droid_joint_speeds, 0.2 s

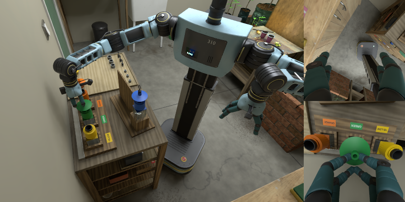R joints 63 45 -50 60 -116 97 125, 571 -406 1019, 0 0 -100, 48 88 0, 10, tips 18 -11 130, 19 15 130, -19 5 130, -19 -5 130. L joints 91 80 -72 133 -77 103 -36, 340 278 1153, 0 0 -100, 0 -100 0, 112, tips 19 66 131, 19 -66 131, -19 -66 131, -19 66 131. Torso joints 802. Base. Camera 897 190 1708, -59 -33 -74, -54 84 5

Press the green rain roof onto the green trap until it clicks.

[-0.02, -0.02, -0.01, -0.04, -0.01, -0.04, -0.02, 1.00, 0.000, 0.000, 0.000, 0.000, 0.000, 0.000, 0.000, 0.000, 0.000, 0.000, 0.000, 0.000, 0.00, -0.02, 0.00, -0.02, 0.00, 0.00, 0.00, 0.00, 0.000, 0.000, 0.000, 0.000, 0.000, 0.000, 0.000, 0.000, 0.000, 0.000, 0.000, 0.000, -0.001, 0.000, 0.000, 0.00]
